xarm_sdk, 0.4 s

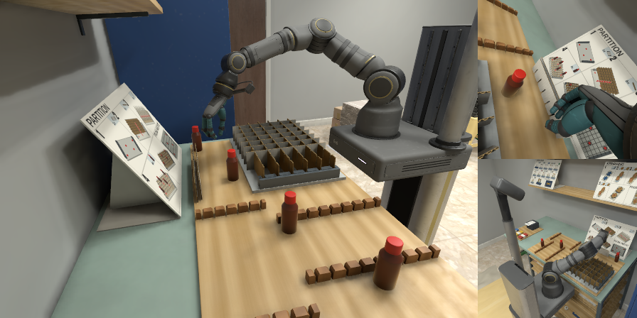R 599 -16 117, -6 -3 -100, 86 50 -7, 12, tips 13 27 104, 18 51 105, 3 52 105. Base. Camera 662 751 402, -15 -89 -44, -98 19 -5
arm.set_servo_cartesian([599.0, -15.8, 117.5, -176.1, -0.2, 119.9])
arm.set_gripper_position(125)
arm.move_thumb(12.7, 27.2, 104.3)
arm.move_index(18.0, 51.4, 104.8)
arm.move_middle(3.4, 51.9, 104.7)
base.move(0.0, 0.0, 0.0)

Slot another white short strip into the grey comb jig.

arm.set_servo_cartesian([659.4, -22.0, 110.6, -175.2, 0.0, 100.1])
arm.set_gripper_position(120)
arm.move_thumb(12.7, 27.0, 104.0)
arm.move_middle(3.4, 52.0, 104.6)
